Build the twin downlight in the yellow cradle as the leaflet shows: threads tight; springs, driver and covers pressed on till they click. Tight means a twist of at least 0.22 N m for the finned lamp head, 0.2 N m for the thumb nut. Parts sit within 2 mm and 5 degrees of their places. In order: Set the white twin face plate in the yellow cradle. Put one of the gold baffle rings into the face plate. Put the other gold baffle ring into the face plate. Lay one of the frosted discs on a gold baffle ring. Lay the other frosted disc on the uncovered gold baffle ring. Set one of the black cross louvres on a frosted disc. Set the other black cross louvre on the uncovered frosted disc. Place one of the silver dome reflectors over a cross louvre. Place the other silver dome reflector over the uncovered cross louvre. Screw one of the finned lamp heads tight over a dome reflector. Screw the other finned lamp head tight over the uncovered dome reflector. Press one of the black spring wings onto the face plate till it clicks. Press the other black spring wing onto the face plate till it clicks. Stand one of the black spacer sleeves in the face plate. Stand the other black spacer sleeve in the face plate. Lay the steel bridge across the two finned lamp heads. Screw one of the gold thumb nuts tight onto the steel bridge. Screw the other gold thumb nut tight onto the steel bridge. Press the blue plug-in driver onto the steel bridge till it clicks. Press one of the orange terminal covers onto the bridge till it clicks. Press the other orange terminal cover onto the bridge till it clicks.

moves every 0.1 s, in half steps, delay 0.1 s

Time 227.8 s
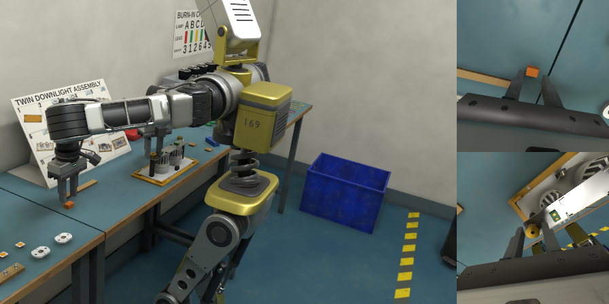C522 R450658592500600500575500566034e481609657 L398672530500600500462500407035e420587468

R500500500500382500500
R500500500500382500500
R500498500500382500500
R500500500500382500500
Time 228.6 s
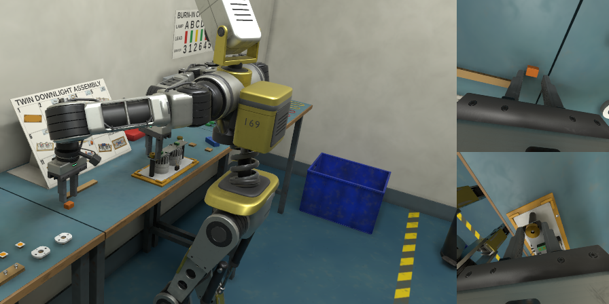C522 R450658592500600500414500551034e477598658 L398672530500600500462500407035e420587468

R500500500500382500500
R500500500500382500500
R500498500500382500500
R500500500500384500500
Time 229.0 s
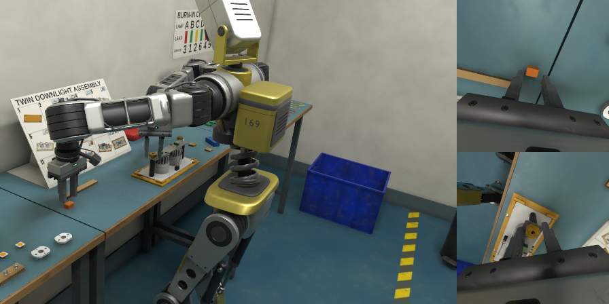C522 R450658592500600500406500465034e476594659 L398672530500600500462500407035e420587468

R500500500500384500500
R500500500502382499500
R500500500500382500500
R500500500500382500500
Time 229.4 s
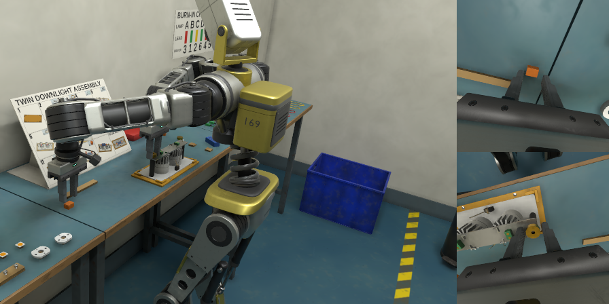C522 R450658592500600500467500405034e475590658 L398672530500600500462500407035e420587468

R498500501500382500500
R500500500500386500500
R500500500500408500500
R500498500501434502466
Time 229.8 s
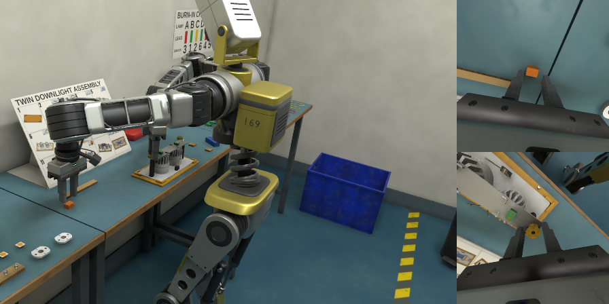C522 R450658592500600500552500414034e475587658 L398672530500600500462500407035e420587468

R500500500500464500500
hold
hold
R500500500500504500500
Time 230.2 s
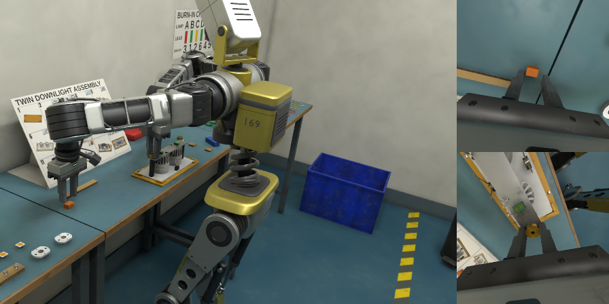C522 R450658592500600499576500435025e474586658 L398672530500600500462500407035e420587468

R500500500500524500500
R500500500500552500500e499502498
R500500500500582500500
R500500500500604500500
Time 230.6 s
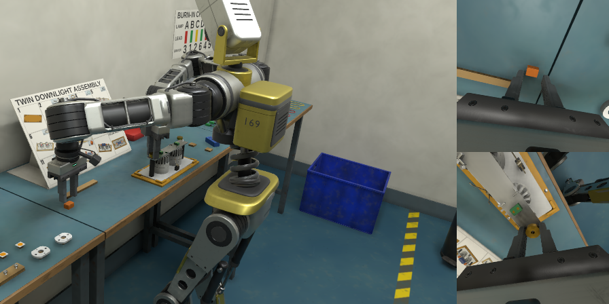C522 R450658592500600499562500421025e474586658 L398672530500600500462500407035e420587468

R500500500500614500500
R500500500500618500500
R500500500500618500500
R500500500500618500500
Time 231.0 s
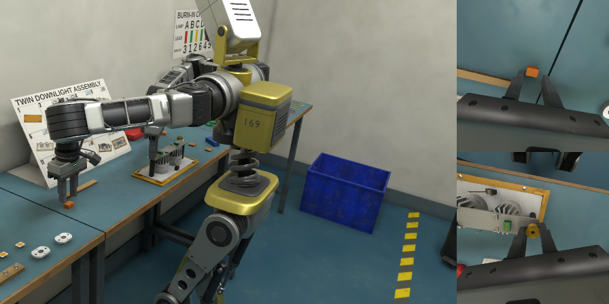C522 R450658592500600500484500401025e475590658 L398672530500600500462500407035e420587468

R500500500500618500500
R500500500500618500500e503510503
R500500500498618501500
R500500500498618501500
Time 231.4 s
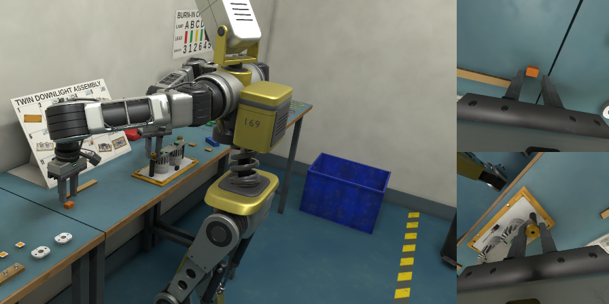C522 R450658592500600500413500450025e476593658 L398672530500600500462500407035e420587468

R500500500498616501500
R500500500500616500500
R500500500500618500500
R500500500500618500500
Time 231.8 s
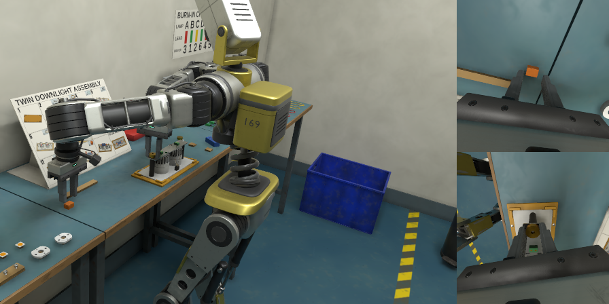C522 R450658592500600500406500535025e477597658 L398672530500600500462500407035e420587468

R500500500498618501500
R500500500498618501500
R502500499500618500500
R502500499500618500500
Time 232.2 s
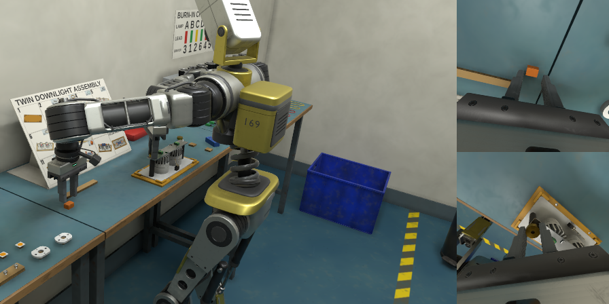C522 R450658592500600500468500595025e479603658 L398672530500600500462500407035e420587468

R500500500500616500500
R500502500498616501500e507520497
R500502500498618501500
R500502500498618501500
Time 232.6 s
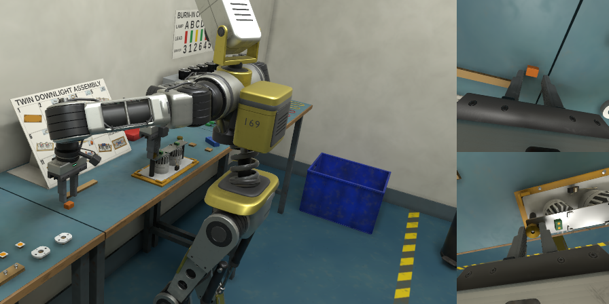C522 R450658592500600500553500585025e480608657 L398672530500600500462500407035e420587468

R500502500498618501500
R500502500498614501500
R500500500500592500500
R500500500500566500500
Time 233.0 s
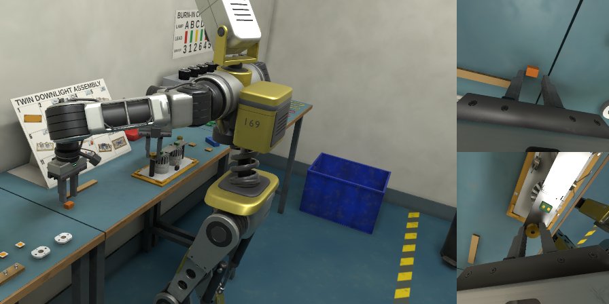C522 R450658592500600500599500513025e482614655 L398672530500600500462500407035e420587468

R500500500500536500500
hold
R500500500500502500500
hold
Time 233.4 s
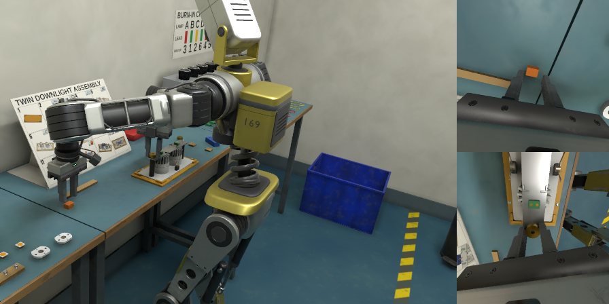C522 R450658592500600500598500482025e483616654 L398672530500600500462500407035e420587468

hold
R500500500500500500515
R500500500500500500509
hold
hold
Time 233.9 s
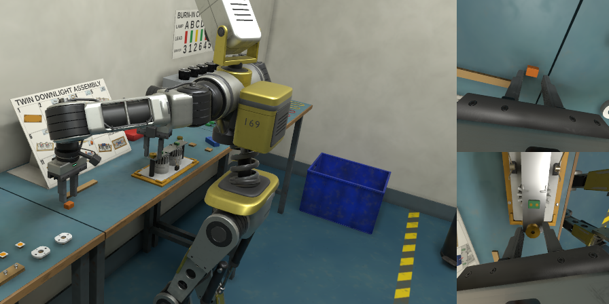C522 R450658592500600500598500482034e483616654 L398672530500600500462500407035e420587468

R500500500500496500500
R500500500500476500500
R500500500500450500500
R500500500500420500500
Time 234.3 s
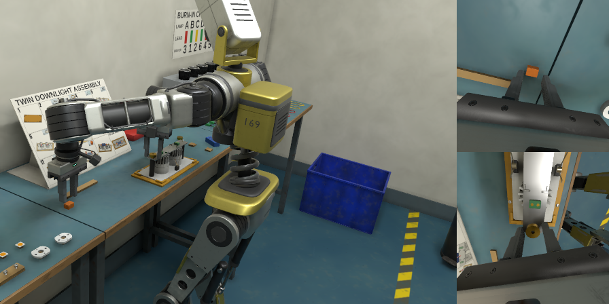C522 R450658592500600500599500489034e483616655 L398672530500600500462500407035e420587468

R500500500500398500500
R500500500500390500500
R500500500500388500500
R501500502500386500500
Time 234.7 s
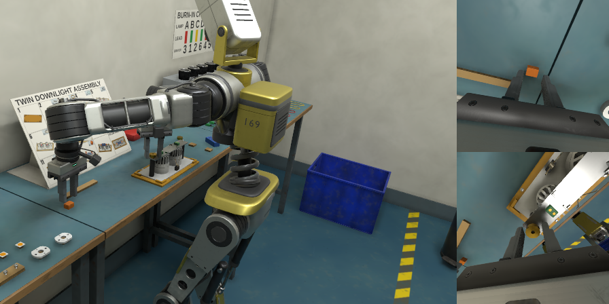C522 R450658591500600500583500556034e481611656 L398672530500600500462500407035e420587468

R501500502500386500500
R500500500500386500500
R499500498500386500500e491470504
R500500500500386500500
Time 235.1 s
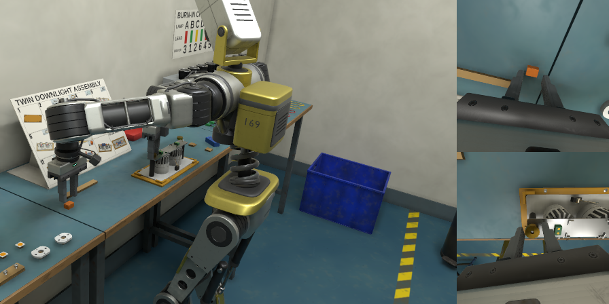C522 R450658592500600500512500599034e480605658 L398672530500600500462500407035e420587468

R500500500500386500500
R500500500500388500500
R500500500500388500500
R500500500500386500500
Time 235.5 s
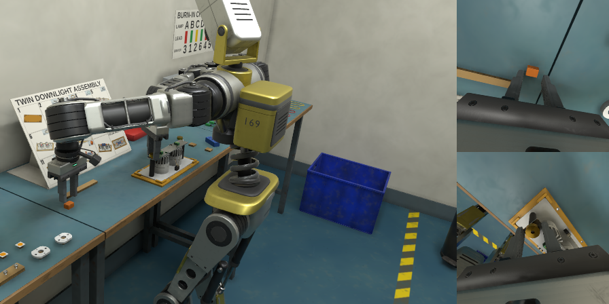C522 R450658592500600500433500574034e478600658 L398672530500600500462500407035e420587468

R500500500500386500500
R499498498500386500500
R500500500500386500500
R500500500500386500500
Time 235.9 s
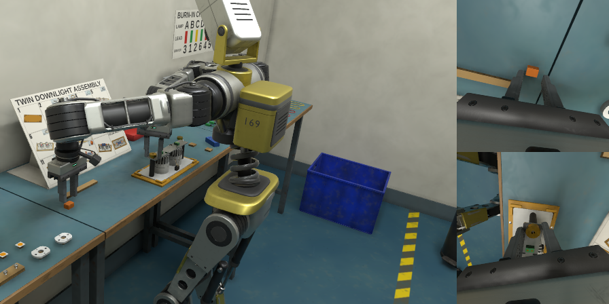C522 R450658592500600500400500498034e477596658 L398672530500600500462500407035e420587468

R501500502500386500500
R500500500500386500500
R500500500500392500500
R500500500500412500500
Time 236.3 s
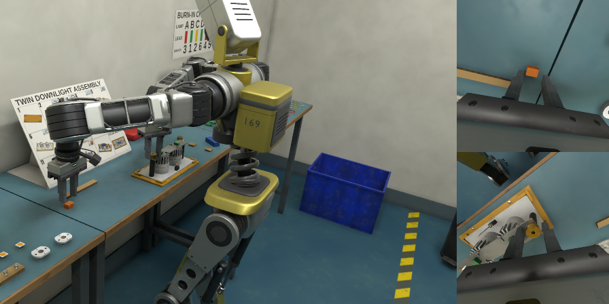C522 R451658592500600500437500423034e476592658 L398672530500600500462500407035e420587468

R500500500500436500466
R500500500500464500500
hold
hold
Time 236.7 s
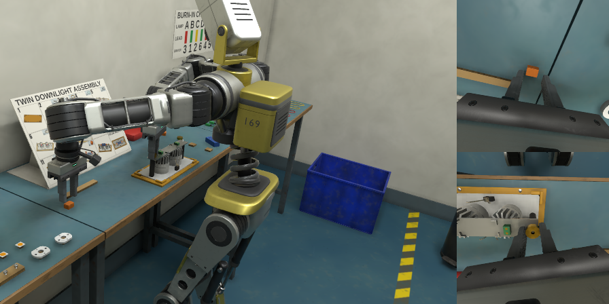C522 R450658591500600499482499402025e475590658 L398672530500600500462500407035e420587468

R500500500500504500500
R500500500500524500500
R500500500500548500500e500502500
R500500500500576500500
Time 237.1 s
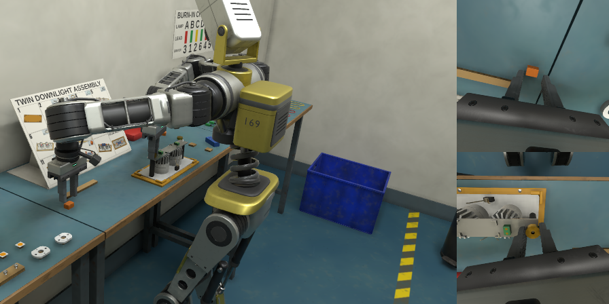C522 R450658591500600499475499403025e475590658 L398672530500600500462500407035e420587468

R500500500500600500500
R500500500500610500500
R500500500500610500500
R501500502500610500500
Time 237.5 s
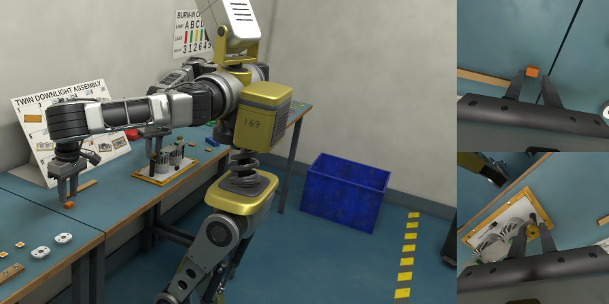C522 R450658591500600500419500441025e476593658 L398672530500600500462500407035e420587468

R501500502500610500500
R500500500500610500500
R500500500500612500500e505514502
R500500500500612500500
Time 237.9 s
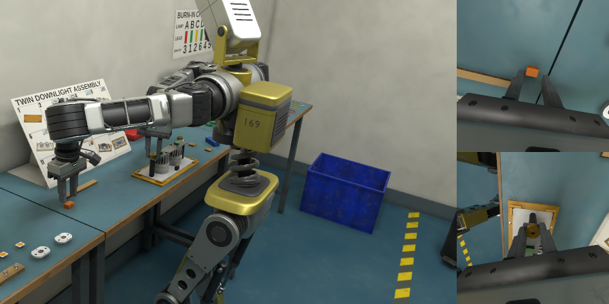C522 R450658591500600500402500519025e477597658 L398672530500600500462500407035e420587468

R500500500498610501500
R500500500498610501500
R500500500500610500500
R500500500499610498500
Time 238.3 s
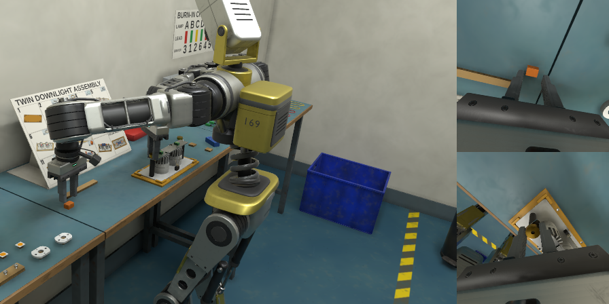C522 R450658592500600500449500586025e478601658 L398672530500600500462500407035e420587468

R500500500500612500500
R500500500500612500500
R500500500498610501500e508518499
R500500500498610501500
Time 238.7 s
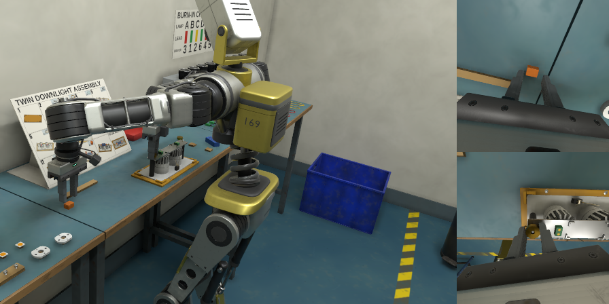C522 R450658592500600500519500598025e480607657 L398672530500600500462500407035e420587468

R500500500500612500500
R500500500500612500500
R500500500500608500500
R502500499498590501500
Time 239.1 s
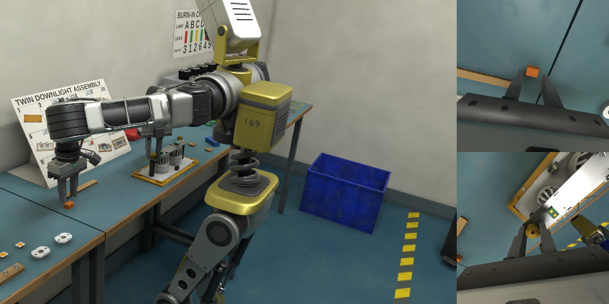C522 R450658592500600500590500543025e481611656 L398672530500600500462500407035e420587468

R501500502500566500500
R501500502500536500500
hold
hold
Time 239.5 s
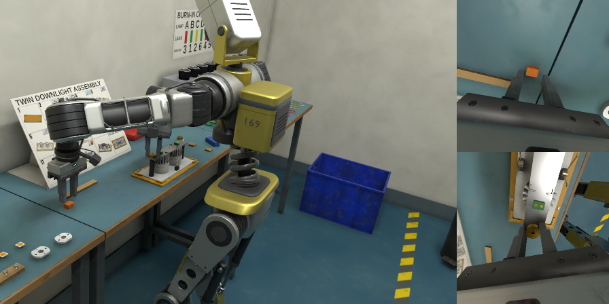C522 R450658592500600500600500495025e483615655 L398672530500600500462500407035e420587468

R502500499500500500515
R502500499500500500510
hold
hold
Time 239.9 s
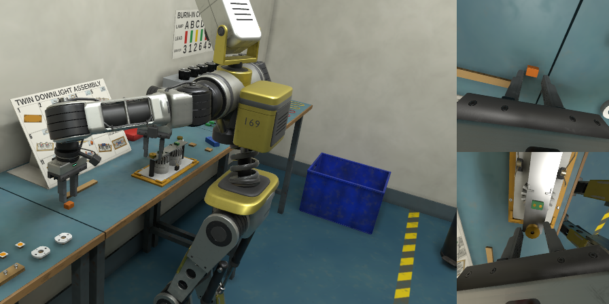C522 R451658592500600500600500494038e483615655 L398672530500600500462500407035e420587468

R500496500
R500472504
R501448513500496500500
R507448545500472500500e510454537
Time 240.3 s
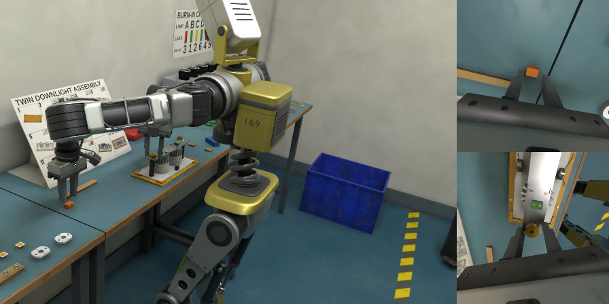C522 R451656592500600500600500494035e483614655 L398672530500600500462500407035e420587468

R512466579500444500503e540434570
R515494604500430500500e572444579
R517516614500426500500
R520526617502424499500
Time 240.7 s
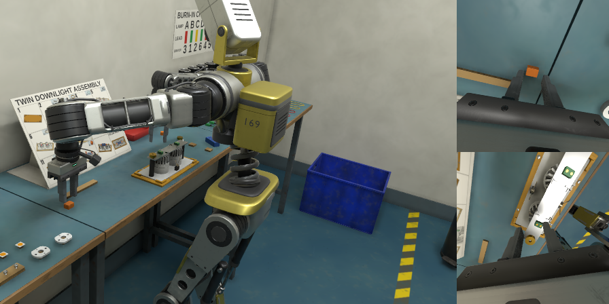C522 R453648607499600500596501529038e491603668 L398672530500600500462500407035e420587468

R520528617502422499500
R518528617502422499500
R516528618500422500500
R518528617500422500500
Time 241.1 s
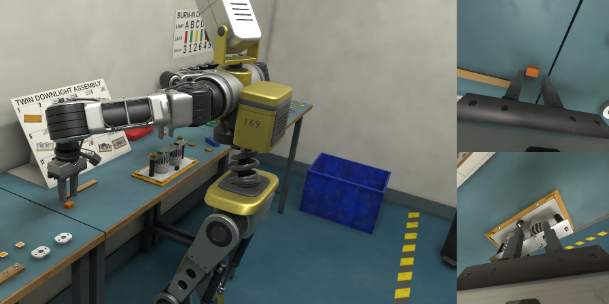C522 R457654633500600500565500576038e513598679 L398672530500600500462500407035e420587468

R518528617502422499500
R518528617502422499500
R518526617500422500500
R518526617501422502500
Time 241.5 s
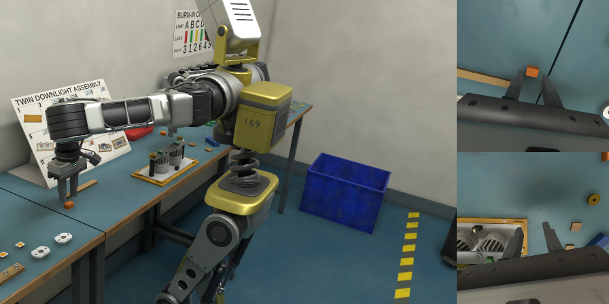C522 R461661659500600500512500599038e528594681 L398672530500600500462500407035e420587468

R518528616501422502500
R517528607502426499500
R515526593502436499500
R509530561500458500500
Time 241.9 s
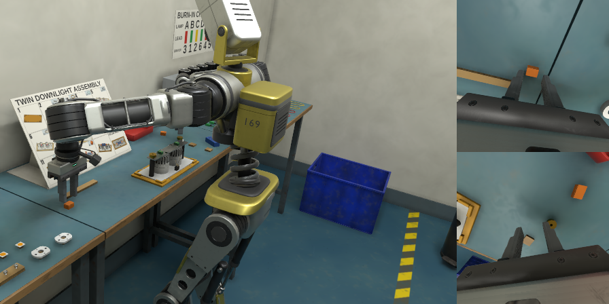C522 R465667684500600499457501590038e534593682 L398672530500600500462500407035e420587468

R505534528500482500500
R500524506
R498508501503498501500
hold
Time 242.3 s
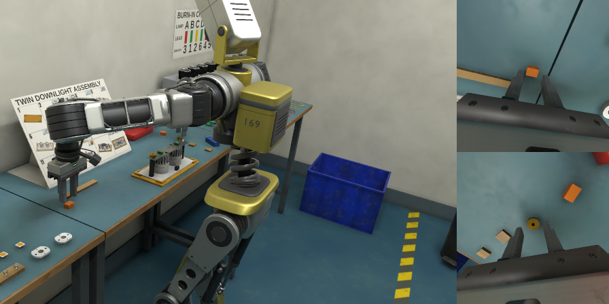C522 R466673692500600499441501580038e533594681 L398672530500600500462500407035e420587468

R502500499500500500500
hold
R500500500500496500500
R497504499500480500500e496492501
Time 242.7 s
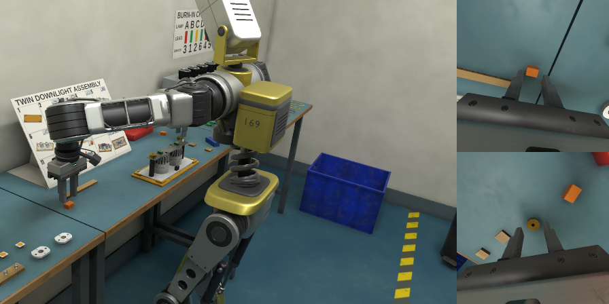C522 R466673692500600500440500580038e533594681 L398672530500600500462500407035e420587468

R497510499500468500500
R496518500500476500500
R500526500500490500500
R500522500
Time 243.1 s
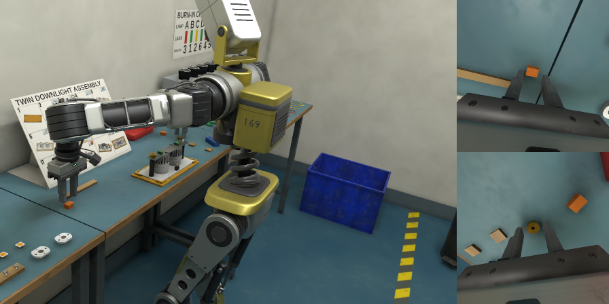C522 R465676692500600500427500569038e532594681 L398672530500600500462500407035e420587468

R500514500
R500508500
R500504500500500500463
R500500500
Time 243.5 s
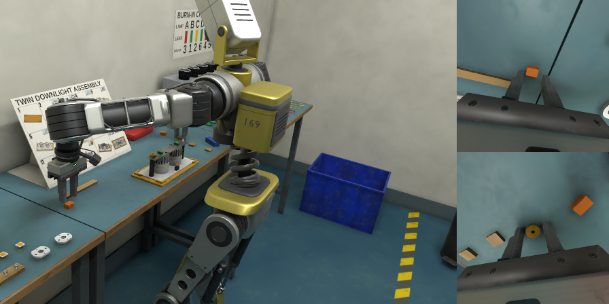C522 R465679692500600500427500568038e531595681 L398672530500600500462500407035e420587468

hold
hold
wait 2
R501472497
R501444491500496500500
